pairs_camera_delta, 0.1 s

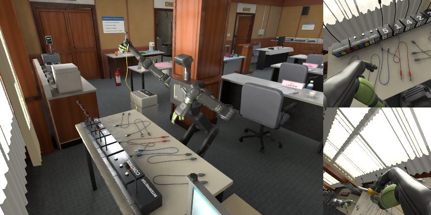R -314 -523 1675, 60 54 -59, -79 27 -56, 7, tips 15 32 125, 24 54 126, 6 55 125, -10 43 56, -22 42 51. L 123 63 1252, 7 61 79, 76 -55 35, 96, tips 15 12 123, 23 -106 124, 6 -106 125, -10 -40 66, -21 -39 60. Base. Camera 1642, 0 -91 -40

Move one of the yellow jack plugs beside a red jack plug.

R: position x=+13 y=+26 z=-7 rotation rx=+0.3 ry=+0.0 rz=+0.3 grip=-7 thumb thumb_x=+2 thumb_y=+20 thumb_z=-7 index index_x=-2 index_y=-10 index_z=-4 middle middle_x=-1 middle_y=-7 middle_z=-3 ring ring_x=+0 ring_y=+0 ring_z=+0 little little_x=+0 little_y=+0 little_z=+0 | L: position x=+0 y=+0 z=+0 thumb thumb_x=+0 thumb_y=+0 thumb_z=+0 index index_x=-1 index_y=+0 index_z=+0 middle middle_x=+0 middle_y=+0 middle_z=+0 ring ring_x=+0 ring_y=+0 ring_z=+0 little little_x=+0 little_y=+0 little_z=+0 | base forward=+0 left=+0 turn_left=+0.0
